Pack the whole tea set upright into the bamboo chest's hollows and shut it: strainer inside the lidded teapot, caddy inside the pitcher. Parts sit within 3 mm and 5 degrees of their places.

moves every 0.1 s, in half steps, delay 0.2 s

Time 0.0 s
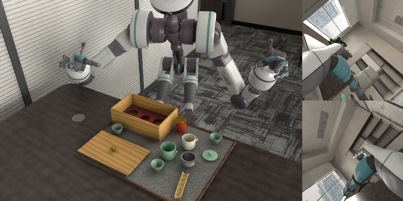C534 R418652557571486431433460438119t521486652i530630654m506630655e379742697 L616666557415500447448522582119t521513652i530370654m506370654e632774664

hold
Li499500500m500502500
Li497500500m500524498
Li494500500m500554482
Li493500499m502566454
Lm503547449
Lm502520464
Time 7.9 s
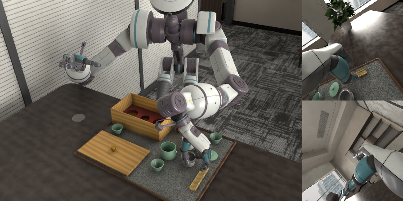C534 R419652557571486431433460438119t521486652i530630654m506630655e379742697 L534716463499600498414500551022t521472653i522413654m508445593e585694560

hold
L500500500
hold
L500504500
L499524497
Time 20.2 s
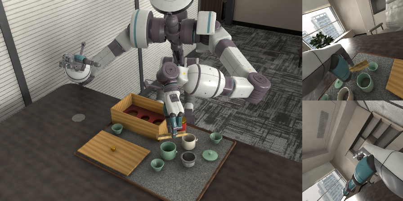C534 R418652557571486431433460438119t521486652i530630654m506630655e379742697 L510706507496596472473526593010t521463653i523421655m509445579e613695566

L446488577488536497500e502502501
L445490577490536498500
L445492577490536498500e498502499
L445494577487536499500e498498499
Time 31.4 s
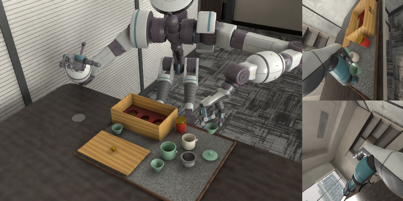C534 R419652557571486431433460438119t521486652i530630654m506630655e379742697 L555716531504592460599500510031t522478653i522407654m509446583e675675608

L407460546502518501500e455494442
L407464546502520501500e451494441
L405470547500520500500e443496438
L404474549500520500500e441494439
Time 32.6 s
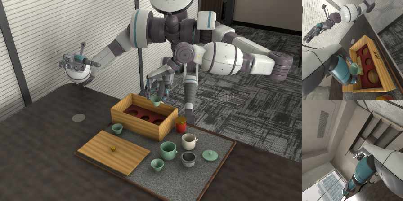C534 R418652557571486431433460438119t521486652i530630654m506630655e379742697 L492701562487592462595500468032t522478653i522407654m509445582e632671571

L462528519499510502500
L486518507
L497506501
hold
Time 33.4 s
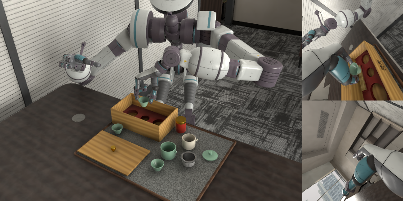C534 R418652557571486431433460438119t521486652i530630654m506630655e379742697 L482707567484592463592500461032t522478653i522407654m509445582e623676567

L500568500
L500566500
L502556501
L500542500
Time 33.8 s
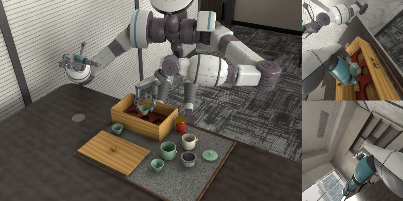C534 R418652557571486431433460438119t521486652i530630654m506630655e379742697 L482721567486592463592499461032t522478653i522407654m509445582e624682567

L500530500
L500522500
L500518500e502502501
L500510500
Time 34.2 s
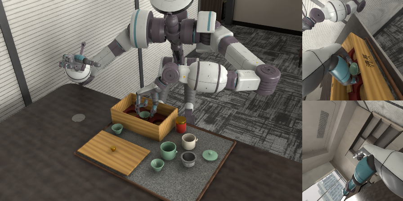C534 R418652557571486431433460438119t521486652i530630654m506630655e379742697 L482728567485592463592499461032t522478653i522407654m509445582e624686568

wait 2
L500502500t500495499i501504500m500499499
Lt500498500i500501500m500500499
Lt500501500i500499500m500501500
Lm500501501
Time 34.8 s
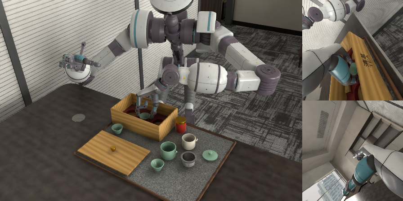C534 R418652557571486431433460438119t521486652i530630654m506630655e379742697 L482730567485592463592499461033t521478653i522406655m509445581e624686568

Lt500501500i500499500
Lt500501500i500499500
Lt501503500i500497500
Lt501507500i500494500m500500503
Li500494500m500500507
Lt500504500m500500508
Lm500500507
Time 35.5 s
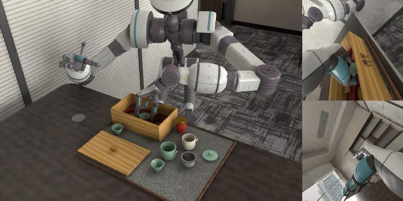C534 R418652557571486431433460438119t521486652i530630654m506630655e379742697 L482730567485592463592499461040t522484653i522401655m509446584e624687568

Li500499500
L500496500
L501476498m500500501
L500454494
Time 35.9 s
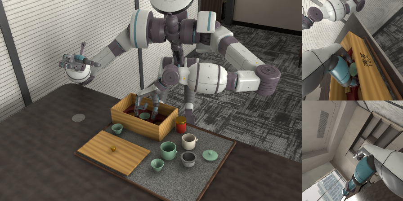C534 R418652557571486431433460438119t521486652i530630654m506630655e379742697 L482730567485592463592499461044t522486653i522398655m509446592e624686568

L505438472
L511432448
L515438426499500502500e510466502
L516450414e508472501
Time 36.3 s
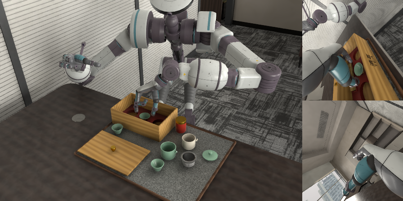C534 R418652557571486431433460438119t521486652i530630654m506630655e379742697 L483719563485591462592499461044t522486653i522398655m509446592e625680568

L517462405497500501500e506484500
L517472401e498492499
L518478399e496496498
L520482400497500501500e493498497
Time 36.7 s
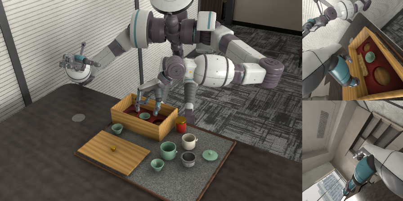C534 R418652557571486431433460438119t521486652i530630654m506630655e379742697 L486709544484591462592499460044t522487653i522398655m509446592e626677568

L520490400e491504496
L518494397497498501500e485504494
L518500399e482506492
L518506399497498501500e480506492
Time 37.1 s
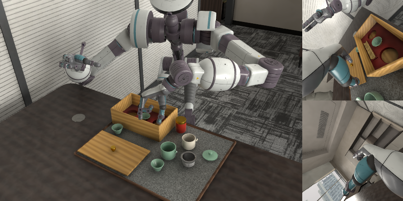C534 R418652557571486431433460438119t521486652i530630654m506630655e379742697 L490706522483591461592500460044t522487653i522398655m509446592e623677567

L518512399e474504489
L519520402497500501500e473512491
L518534410e470516490
L515546422
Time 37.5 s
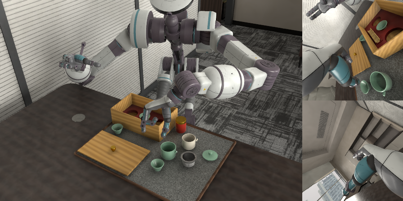C534 R418652557571486431433460438119t521486652i530630654m506630655e379742697 L494707502483590461592500461044t522487653i522398655m509446592e619678565

L508546449496498500500
L504538476
L500522494
L500508500
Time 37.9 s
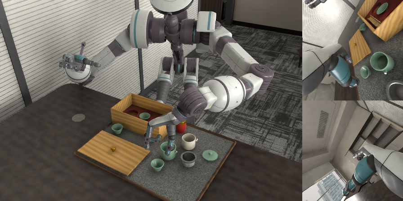C534 R418652556571486431433460438119t521486652i530630654m506630655e379742697 L497717485482590460592501461044t522487653i522398655m509446592e613684563

L499500502
L499500502500500500500
L500502500
L499520502
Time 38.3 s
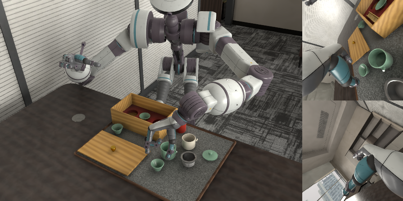C534 R418652557571486431433460438119t521486652i530630654m506630655e379742697 L497718485482589459592500461044t522487653i522398655m509446592e613684564

L499538502
L499550502e503518503
L500552500e501516503
L500542500
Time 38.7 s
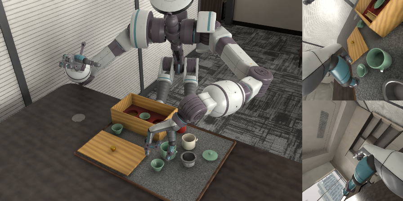C534 R418652557571486431433460438119t521486652i530630654m506630655e379742697 L497724485482589459592500461044t522487653i522398655m509446592e614687564

L500528500
L500514500
L500504500
hold
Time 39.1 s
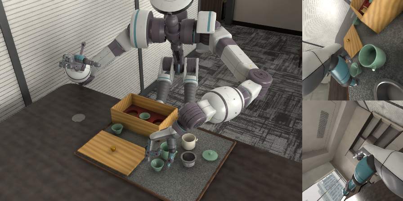C534 R418652557571486431433460438119t521486652i530630654m506630655e379742697 L497732485482589459592500461044t522487653i522398655m509446592e614690565

hold
Lt500497500i500504500
Lt500495500i500505500
Li500505500
Lt500496500i500505500
Lt500496500i500505500
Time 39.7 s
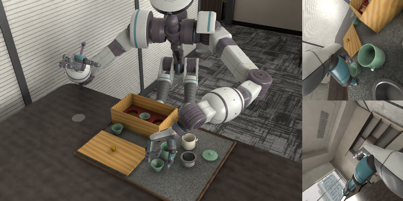C534 R418652557571486431433460438119t521486652i530630654m506630655e379742697 L497732485482589459592500461039t522483653i522402655m509446592e614690565

Li500505500
Lt499496500i500505500
Lt500499500i500502500
Lt500495499i500504499m500500498
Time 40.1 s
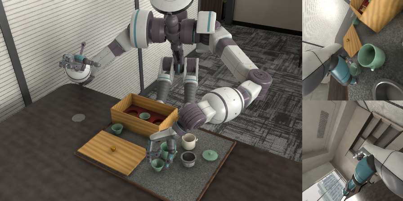C534 R418652557571486431433460438119t521486652i530630654m506630655e379742697 L497732485482589459592500461033t522480654i522407655m509446592e614690565

Li501505499m500501496
L499490502t501493499i501506499
L499470502m500500496
L497448512m500500496
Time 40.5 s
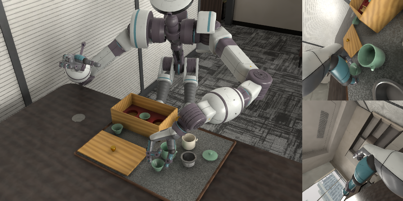C534 R418652557571486431433460438119t521486652i530630654m506630655e379742697 L497732485482589459592500461032t521479653i522407654m509447590e614690565

L495434533500502500500m500500496
L492432555500504500500m500500496e523466503
L487438573e528466505
L485448585503502499500m500499497e529472508
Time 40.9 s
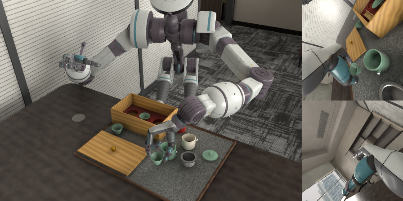C534 R418652557571486431433460438119t521486652i530630654m506630655e379742697 L496720490482589459592500460032t522479653i522407654m509447585e617684565

L484456591503504499500e527478509
L483462593e525480508
L482466596500504500500e523482507
L483472599502504501500e520488508
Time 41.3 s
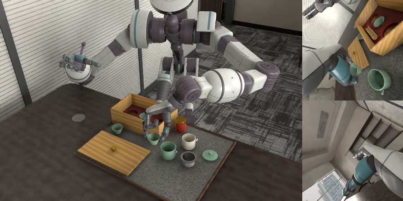C534 R418652557571486431433460438119t521486652i530630654m506630655e379742697 L493709509481589459591500458032t522479653i522407654m509446581e623679566

L483476599502504501500e515488506
L483480599e511488505
L483486599502504501500e507488503
L482488601502504501500e504488502
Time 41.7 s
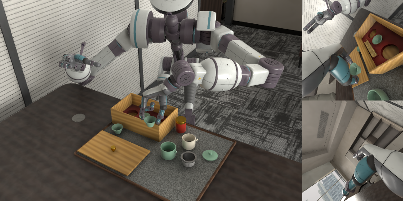C534 R419652557571486431433460438119t521486652i530630654m506630655e379742697 L489703530480589459590500456032t522479653i522407654m509446581e626676568

L482494603503504499500e496492498
L480500600e493494497
L483508595502504501500e493496497
L486516576
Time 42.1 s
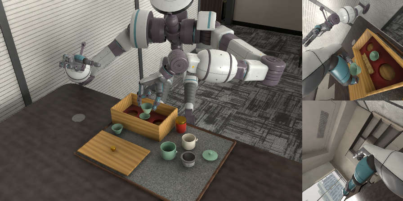C534 R418652557571486431433460438119t521486652i530630654m506630655e379742697 L485701552480589460589500455032t522479653i522407654m509446581e626673568

L491524548
L496524524
L499512508500502500500
hold
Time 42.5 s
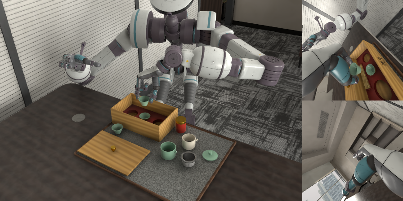C534 R418652557571486431433460438119t521486652i530630654m506630655e379742697 L482705566479589460589500453032t522479653i522407654m509446581e625675567

hold
hold
L500526500
L498552499
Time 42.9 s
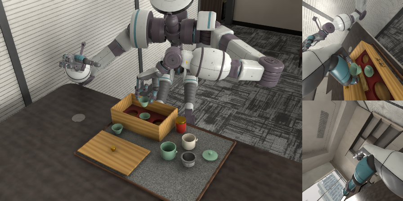C534 R418652557571486431433460438119t521486652i530630654m506630655e379742697 L482706567479589460588500453032t522479653i522407654m509446581e625675567

L498572499
L498572499e506534507
L500562500
L500542500
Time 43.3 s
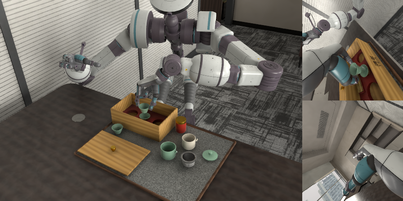C534 R418652557571486431433460438119t521486652i530630654m506630655e379742697 L482718567479589461588500453032t522479653i522407654m509446581e626681568

L501532503
L500524500
L500512500
hold
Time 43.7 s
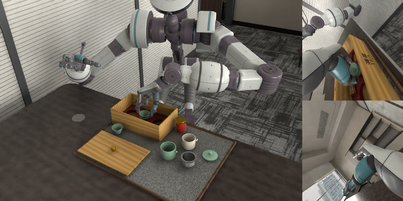C534 R418652557571486431433460438119t521486652i530630654m506630655e379742697 L482727567479589461588500453032t522479653i522407654m509446581e627687569

hold
L500500500t500497500i500503500
Lt499500500i500501500
Lt500501500i500499500
hold
Lt500501500i500499500
Lt500501500i500499500
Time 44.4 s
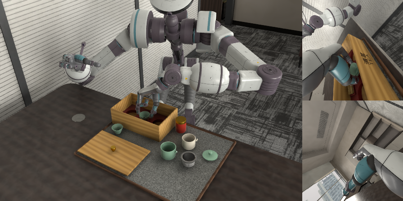C534 R418652557571486431433460438119t521486652i530630654m506630655e379742697 L482728567479589460588500453035t522481653i522406654m509446581e627687569

Lt500505500i500495500m500500501
Lt500506500i500493500m500500506
Li500494500m500500508
Lt500502500i500496500m500500508
Lm500500505
Lm499500503
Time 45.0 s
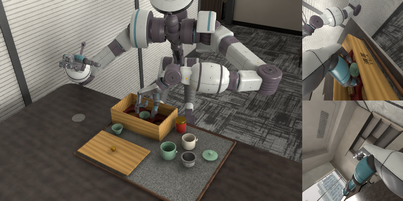C534 R418652557571486431433460438119t521486652i530630654m506630655e379742697 L482728567479589460588500453043t522486653i522399654m509446588e627687569

L498488499
L494466498503500499500m500500501
L481446488508502497500
L457436474512504492500e439456469
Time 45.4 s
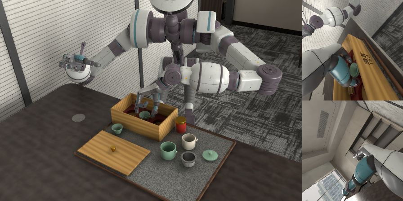C534 R418652557571486431433460438119t521486652i530630654m506630655e379742697 L482727567479589461588500453044t522486653i522398654m508446592e626687569

L436438461515504489500e416454461
L421444455517504490500e399462463
L417456451516506492500e392476468
L414470447516506492500e388482473
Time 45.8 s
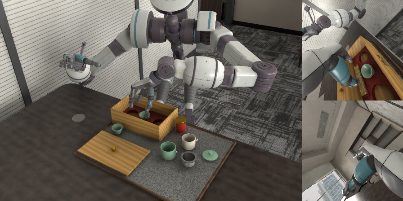C534 R418652557571486431433460438119t521486652i530630654m506630655e379742697 L472713561483594470587500450044t522486653i522398654m509446592e609677562

L418498451515504491500
L427530457515504491500
L448548468512504492500
L475548483507502494500
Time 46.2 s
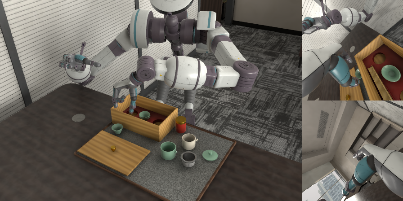C534 R418652557571486431433460438119t521486652i530630654m506630655e379742697 L454709551489598483585500447044t522486653i522398654m509446592e586676557

L494534493503500499500
L501516498500500500500
L502502501
hold
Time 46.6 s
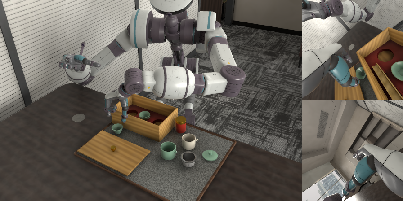C534 R418652557571486431433460438119t521486652i530630654m506630655e379742697 L449718548492599489584500445044t522486653i522398654m509446592e580680557

L500500500
L501510498
L501530498e504510502
L501546498e506516502
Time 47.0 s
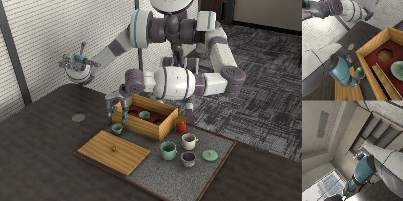C534 R418652557571486431433460438119t521486652i530630654m506630655e379742697 L449718548492599488584500445044t522486653i522398654m509446592e580680558

L499552497
L500548500
L500536500
L500520500
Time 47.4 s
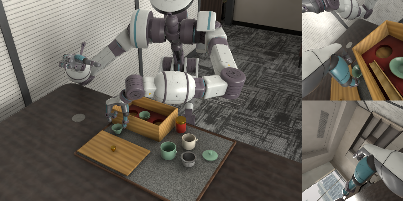C534 R418652557571486431433460438119t521486652i530630654m506630655e379742697 L449727547492599488584500445044t522486653i522398654m509446592e581684558

L500508500
hold
hold
L500500500t500496500i500504500
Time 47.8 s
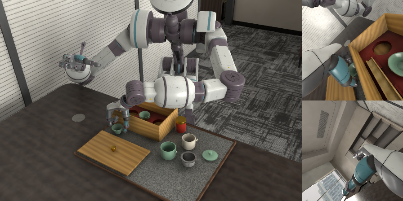C534 R418652557571486431433460438119t521486652i530630654m506630655e379742697 L449732547492599488584500445044t522486653i522398654m509446592e581687558

Lt500495500i500505500
Lt500495500i500505500
Lt500496500i500505500
Lt500496500i500505500
Li500505500
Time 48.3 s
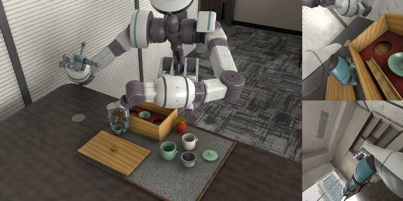C534 R418652557571486431433460438119t521486652i530630654m506630655e379742697 L449732547492599488584500445036t522481653i522404655m509446592e581687558

Lt499496500i500505500
Lt500498500i500502500
Lt501495499i501505499m500500497
Lm500501496
